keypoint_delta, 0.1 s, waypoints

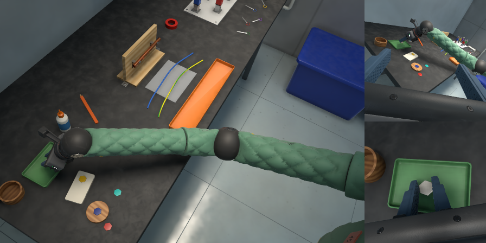R -349 1008 504, -62 78 9, 15 0 99, 22. L -137 794 4, -20 7 98, 96 -19 21, 110. Camera 1054, 9 82 57, 99 -11 0

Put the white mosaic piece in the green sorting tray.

R489505500499499508499499499 L501499500499501501499500501
